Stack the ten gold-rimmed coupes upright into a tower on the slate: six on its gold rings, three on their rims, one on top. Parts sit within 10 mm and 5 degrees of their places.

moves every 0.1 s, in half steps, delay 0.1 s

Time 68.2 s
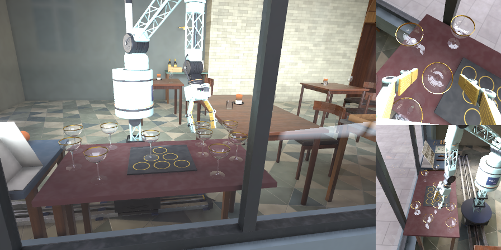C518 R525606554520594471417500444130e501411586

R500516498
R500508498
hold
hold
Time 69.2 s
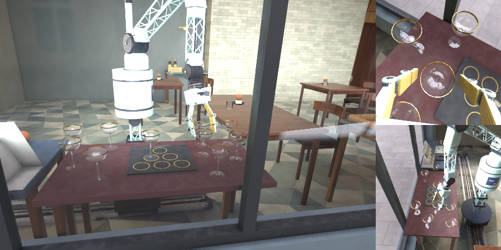C518 R525610553520593470417500444124e502413585

R500500500500500500470
hold
hold
hold
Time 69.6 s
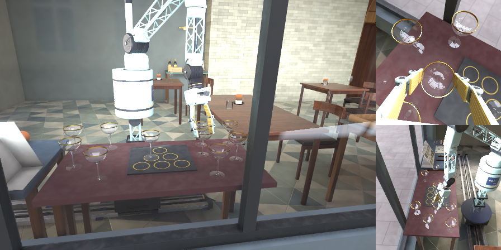C518 R525610553520593470417500444096e502413585

hold
R498490500
R496476501500502500500
R481456502500504500500
R462446506500506500500
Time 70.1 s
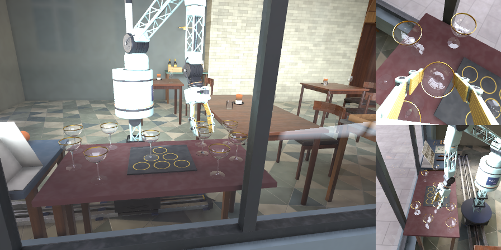C518 R524606553520593470416500445096e501411586

R432450511500510500500
R407462513500514500500
R392474514500518502500
R388482515502518502500
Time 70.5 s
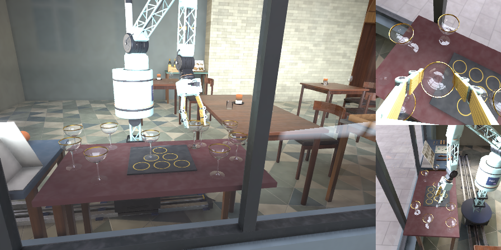C518 R507597556518593468412501453096e490400585

R385486517501520504500
R383486516501522504500
R385486517501522504500
R388488515501522504500
